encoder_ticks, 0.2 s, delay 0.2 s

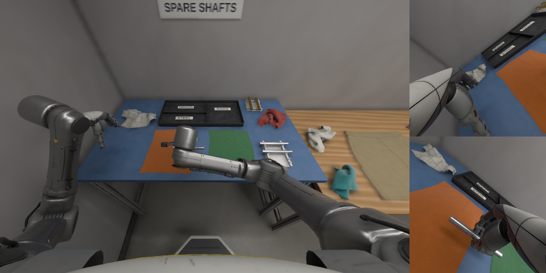R joints 45 10 -64 106 8 -103 77, 555 83 69, 0 -1 -100, 100 2 0, 10, tips 17 40 133, 25 66 135, 7 66 135, -11 66 131. L joints 16 36 10 132 37 -108 21, 536 411 192, 0 0 -100, -100 0 0, 104, tips 9 10 133, 25 -112 135, 6 -113 135, -11 -113 131. Torso joints 832. Base. Head 0 48. Camera 135 2 629, 67 0 -75, 0 -100 0
2555,2161,1321,3258,2143,878,2922,10,17,40,133,25,66,135,7,66,135,-11,66,131,2234,2457,2161,3545,2466,816,2284,104,9,10,133,25,-112,135,6,-113,135,-11,-113,131,832,0,0,2048,2048,2594

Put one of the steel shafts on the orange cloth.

2631,2067,1268,3111,2174,926,2991,0,16,63,124,23,51,129,6,59,132,-11,62,129,2234,2457,2162,3546,2466,815,2285,104,9,10,133,25,-112,135,6,-113,135,-11,-113,131,832,0,0,2048,2048,2594
